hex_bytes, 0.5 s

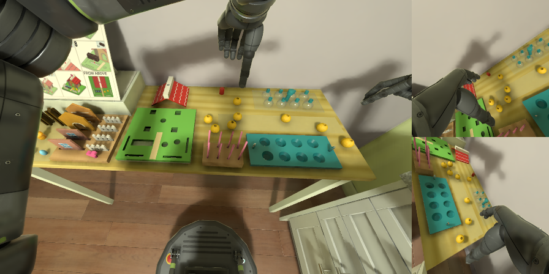R 479 276 270, -1 100 -1, -62 0 79, 96, tips 15 -12 123, 24 105 124, 6 106 125, -9 40 66, -21 39 60. L 79 190 335, 0 100 0, -2 0 -100, 96, tips 15 12 123, 21 -106 124, 4 -106 125, -13 -107 122, -28 -104 102. Base. Camera 1240, -1 82 57, 100 1 0

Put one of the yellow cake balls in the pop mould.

7ED8188257FD7E07C30008008008008008008008008008008008008008008008008017FC802800800800000800800800800800800800800800800800800800800800800800800
